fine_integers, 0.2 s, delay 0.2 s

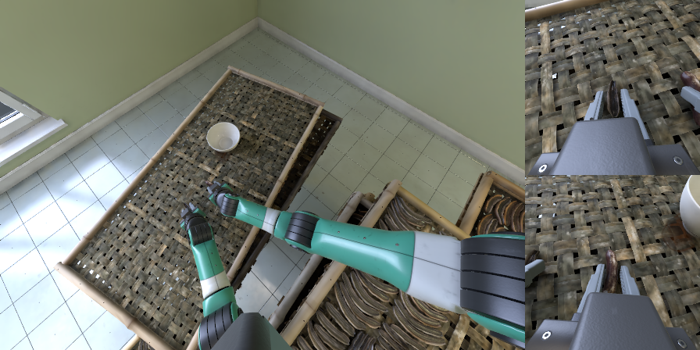R 552 -59 38, 68 -2 -73, -3 -100 0, 25. L 553 74 38, 69 2 -73, 4 -100 0, 27. Base. Camera 239 -41 759, 25 -26 -93, -73 -69 0
55158,-5905,3842,29100,-349,11515,2538,55257,7448,3801,-29061,-527,-11586,2671,0,0,0

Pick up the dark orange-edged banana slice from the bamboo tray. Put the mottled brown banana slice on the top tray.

55054,-5918,3774,29114,-357,11483,2239,55229,7465,3716,-29113,-542,-11532,2371,-19,-4,0
